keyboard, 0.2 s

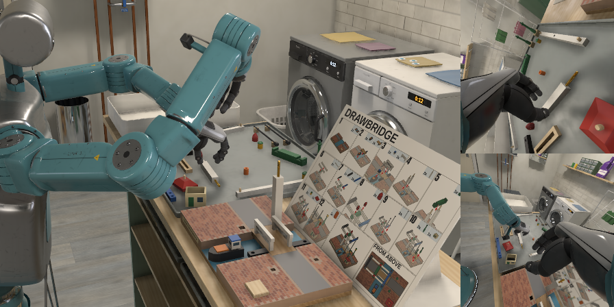R -27 380 1132, -35 93 15, 39 0 92, 30, tips 15 24 124, 21 69 125, 4 69 125. L -51 618 1410, -11 94 32, -95 -1 -32, 31, tips 15 -24 125, 21 -70 125, 4 -70 126. Base. Camera 673, 0 39 92, 100 -1 0

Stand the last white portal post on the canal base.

R> x1 L> d1 f4 s1
